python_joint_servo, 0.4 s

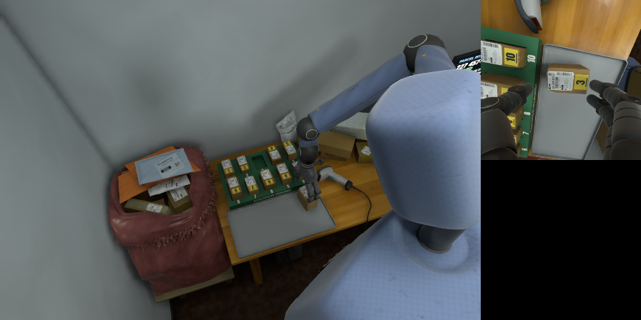R joints 89 44 -124 116 -58 -15 -16, 599 -253 869, 1 0 -100, -99 11 -1, 103, tips 0 -64 176, 15 62 178, -15 62 178. Torso joints 875. Base. Camera 11 277 2034, 59 -24 -77, -50 -86 -11
arm.servo_j([1.553, 0.766, -2.161, 2.017, -1.018, -0.270, -0.276])
arm.gripper.move(0.103)
arm.move_thumb(0.000, -0.064, 0.176)
arm.move_index(0.015, 0.062, 0.178)
arm.move_middle(-0.015, 0.062, 0.178)
torso.move(0.875)
base.move(0.000, 0.000, 0.000)

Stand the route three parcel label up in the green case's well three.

arm.servo_j([1.543, 0.783, -2.163, 2.039, -1.025, -0.295, -0.278])
